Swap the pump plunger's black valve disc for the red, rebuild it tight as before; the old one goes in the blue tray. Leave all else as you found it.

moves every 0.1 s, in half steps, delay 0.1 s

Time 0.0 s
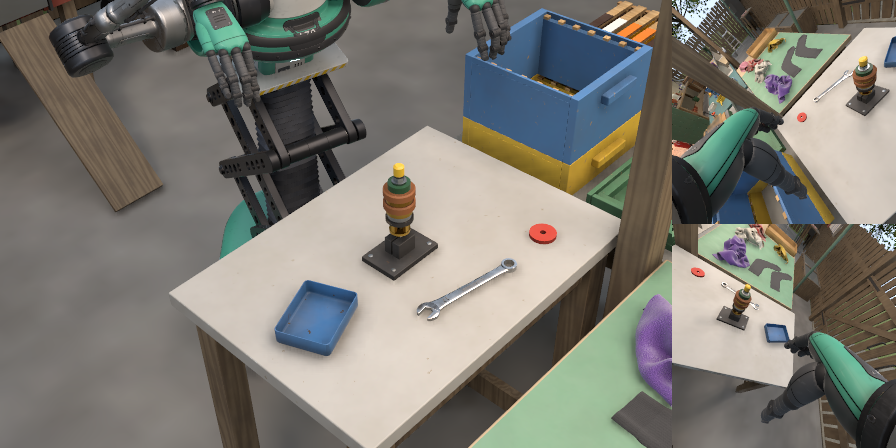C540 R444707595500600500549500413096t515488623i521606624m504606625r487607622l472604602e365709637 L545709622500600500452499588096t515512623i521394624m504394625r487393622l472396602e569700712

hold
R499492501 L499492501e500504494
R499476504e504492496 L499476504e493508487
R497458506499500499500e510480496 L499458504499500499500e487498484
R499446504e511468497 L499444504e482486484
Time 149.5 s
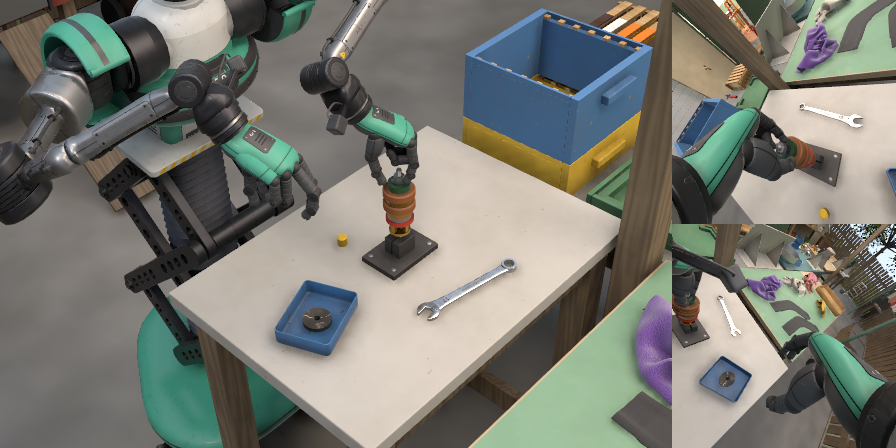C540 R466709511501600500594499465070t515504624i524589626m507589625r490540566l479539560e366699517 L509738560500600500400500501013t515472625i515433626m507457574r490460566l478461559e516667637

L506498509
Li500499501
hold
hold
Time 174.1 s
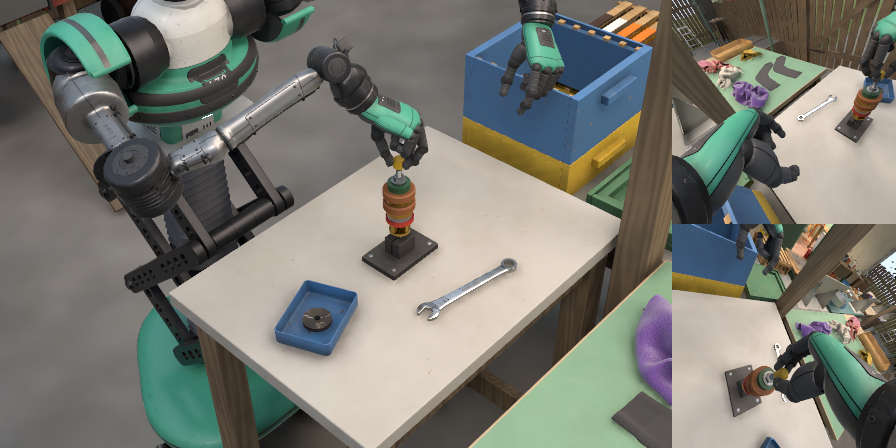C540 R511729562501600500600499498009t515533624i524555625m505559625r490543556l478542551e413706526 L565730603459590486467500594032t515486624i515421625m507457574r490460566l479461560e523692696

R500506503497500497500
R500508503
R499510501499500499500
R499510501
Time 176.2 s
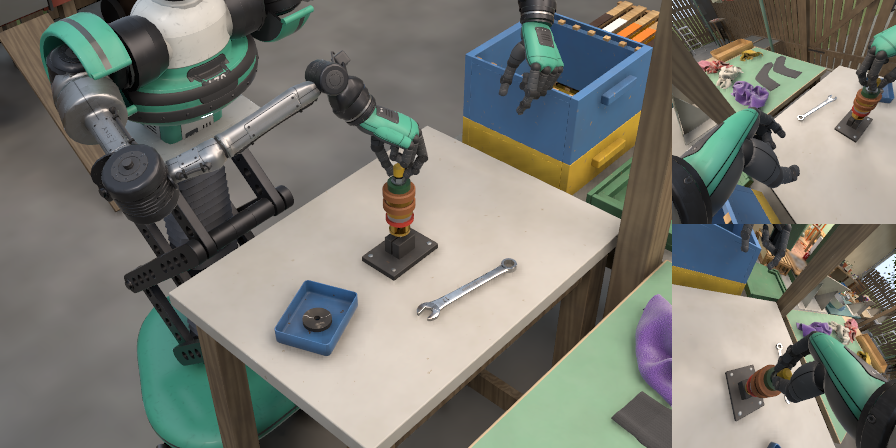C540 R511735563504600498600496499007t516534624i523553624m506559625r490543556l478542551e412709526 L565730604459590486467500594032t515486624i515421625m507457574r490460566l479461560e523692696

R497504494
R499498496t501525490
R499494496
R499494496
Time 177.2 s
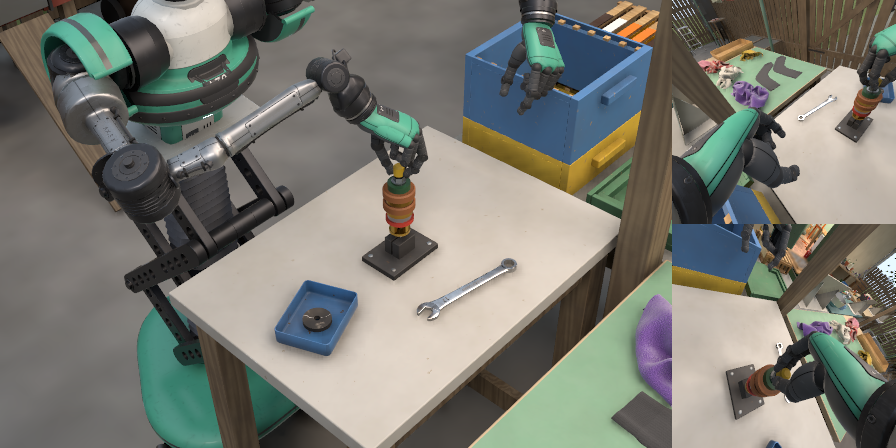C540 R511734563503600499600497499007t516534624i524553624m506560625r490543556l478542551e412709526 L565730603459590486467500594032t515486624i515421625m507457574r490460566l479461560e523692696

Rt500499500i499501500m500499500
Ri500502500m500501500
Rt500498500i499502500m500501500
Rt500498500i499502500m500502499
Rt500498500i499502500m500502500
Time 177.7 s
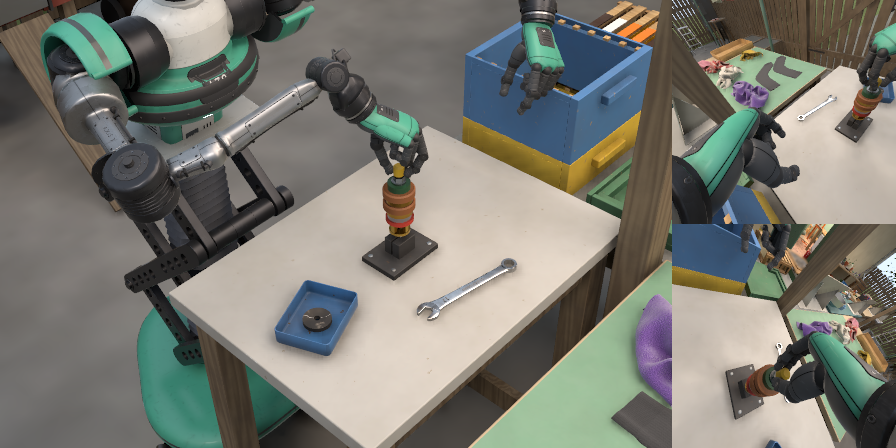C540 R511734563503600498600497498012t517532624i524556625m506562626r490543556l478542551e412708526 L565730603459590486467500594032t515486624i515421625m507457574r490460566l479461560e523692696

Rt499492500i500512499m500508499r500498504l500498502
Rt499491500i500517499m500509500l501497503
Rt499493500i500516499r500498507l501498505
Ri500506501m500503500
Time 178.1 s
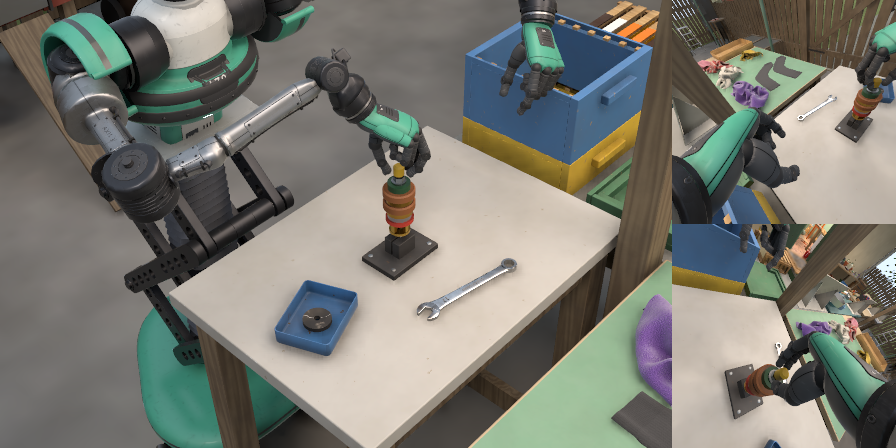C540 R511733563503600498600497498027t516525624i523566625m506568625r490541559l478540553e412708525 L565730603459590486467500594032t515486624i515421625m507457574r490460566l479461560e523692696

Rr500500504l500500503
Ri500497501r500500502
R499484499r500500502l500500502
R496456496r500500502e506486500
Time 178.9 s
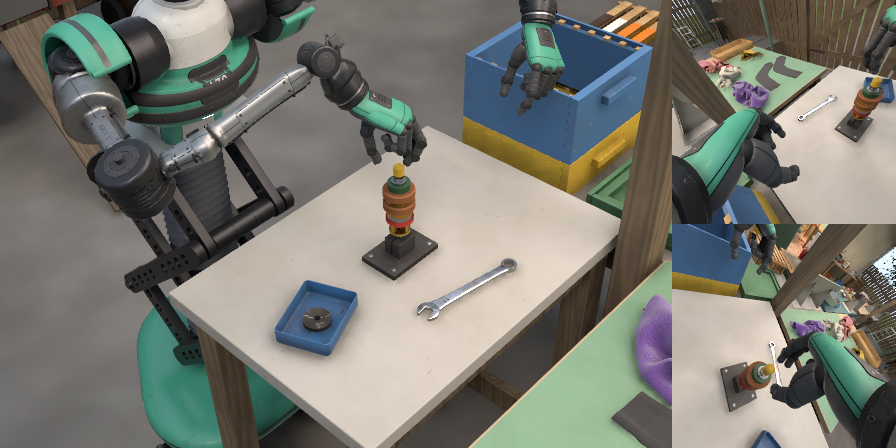C540 R507724558503600499600497495034t515522624i523571625m506571625r490541565l478539559e409705523 L565730603459590486467500594032t515486624i515421625m507457574r490460566l479461560e523692696

R435476426501514501500
R437476427501514501500
R437476427500514503500
R435476426500512503500
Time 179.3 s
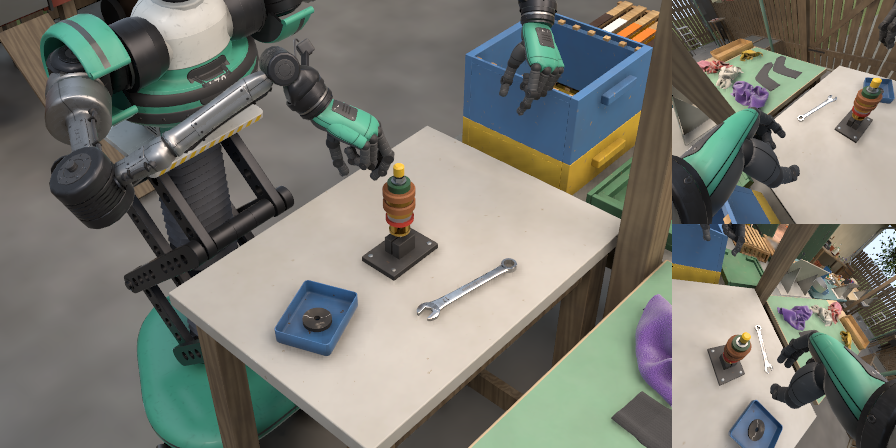C540 R493719542503600499599497485034t515522624i523571625m506571625r490541566l478539559e394704518 L565730603459590486467500594032t515486624i515421625m507457574r490460566l479461560e523692696

R437474425501512501500
R437474425501514501500
R437476427501514501500
R437476427501514501500
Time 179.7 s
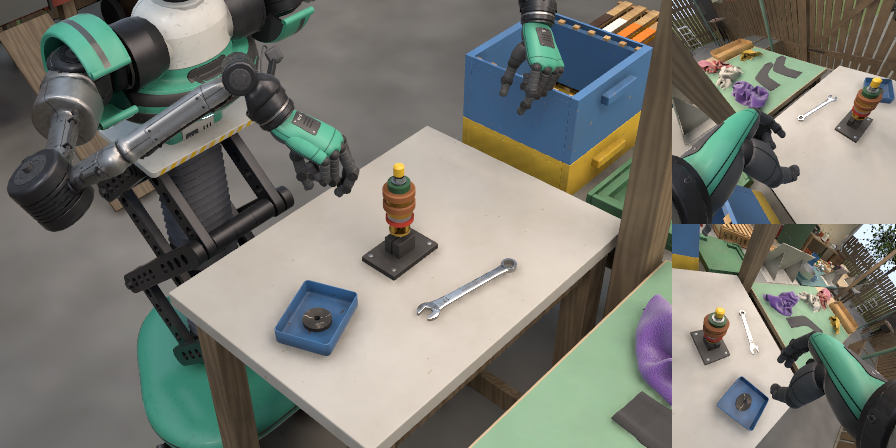C540 R479714527502600500597498475034t515522624i523571625m506571625r490541566l478539559e380702516 L565730603459590486467500594032t515486624i515421625m507457574r490460566l479461560e523692696

R444478435501512501500
R455482449501510501500
R472488469
R487494484499502501500
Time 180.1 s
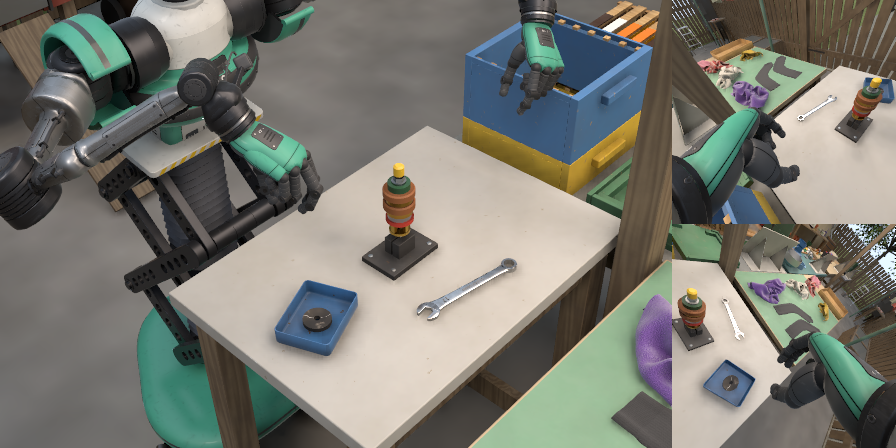C540 R467709513501600501594499467034t515522624i523571625m506571625r490541566l478539559e369701516 L565730603459590486467500594032t515486624i515421625m507457574r490460566l479461560e523692696

hold
hold
hold
hold
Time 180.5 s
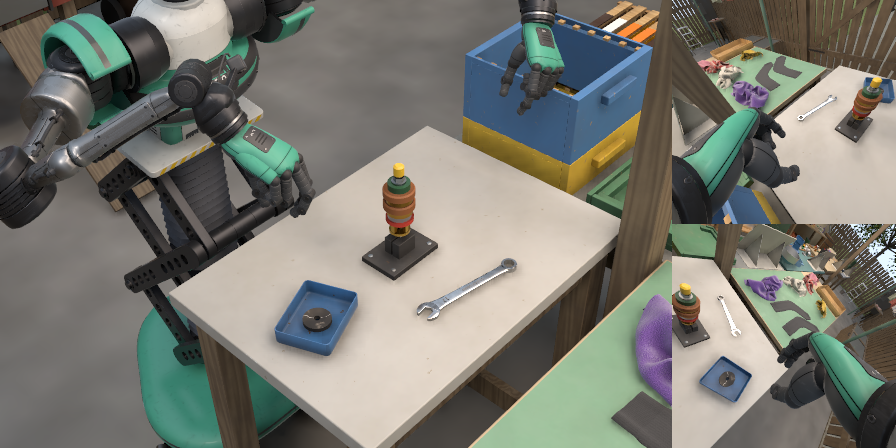C540 R466709511501600500594499466034t515522624i523571625m506571625r490541566l478539559e368701517 L565730603459590486467500594032t515486624i515421625m507457574r490460566l479461560e523692696

hold
hold
hold
hold
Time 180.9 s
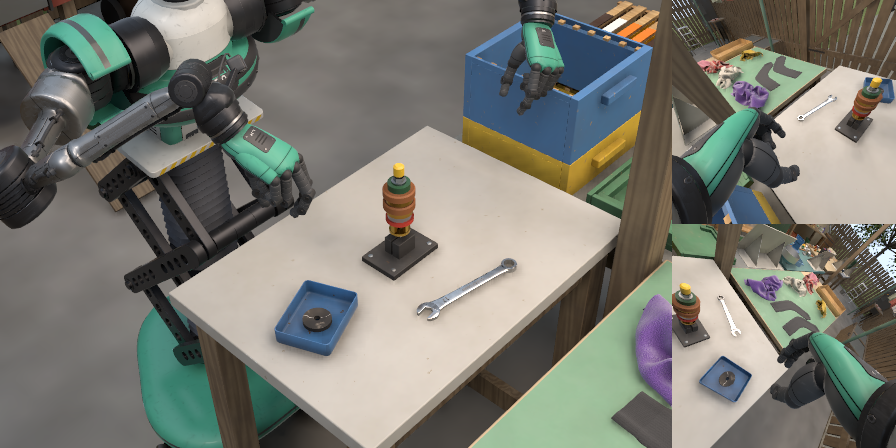C540 R466709511501600500594499466034t515522624i523571625m506571625r490541566l478539559e368700517 L565730603459590486467500594032t515486624i515421625m507457574r490460566l479461560e523692696

hold
hold
hold
hold
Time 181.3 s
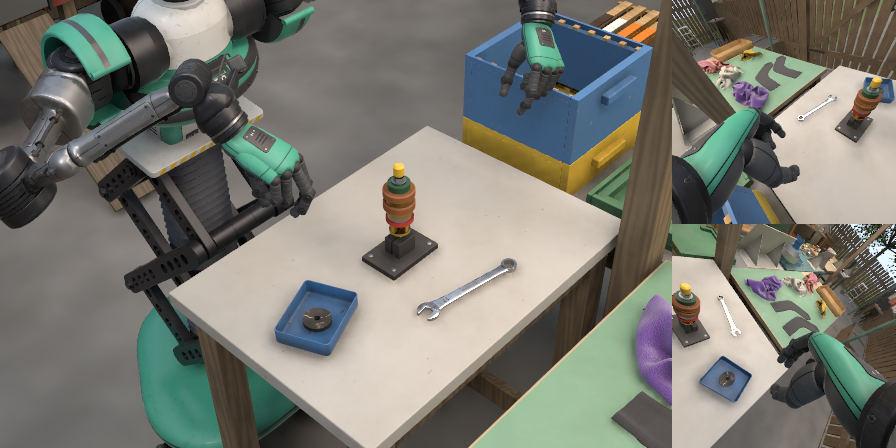C540 R466709511501600500594499466034t515522624i523571625m506571625r490541566l478539559e368700517 L565730603459590486467500594032t515486624i515421625m507457574r490460566l479461560e523692696

done
